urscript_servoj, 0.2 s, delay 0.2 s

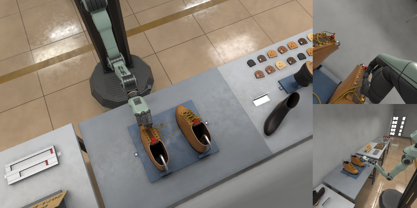R joints -11 14 117 -7 -42 0, 744 123 146, 80 4 -60, 59 13 80, 0, tips 22 48 128, 26 63 131, 8 54 76, -14 52 67. Torso joints 460. Camera 1082 100 1236, -38 8 -92, 23 97 -2
servoj([-0.1884, 0.2471, 2.0470, -0.1149, -0.7243, 0.0012])
rq_move(255)
set_thumb([0.022, 0.048, 0.128])
set_index([0.026, 0.063, 0.131])
set_middle([0.008, 0.054, 0.076])
set_ring([-0.014, 0.052, 0.067])
set_torso([0.460])

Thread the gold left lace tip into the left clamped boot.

servoj([-0.0670, 0.2862, 2.0506, 0.2768, -0.9299, -0.0912])
rq_move(254)
set_thumb([0.022, 0.053, 0.126])
set_index([0.027, 0.056, 0.126])
set_middle([0.009, 0.054, 0.076])
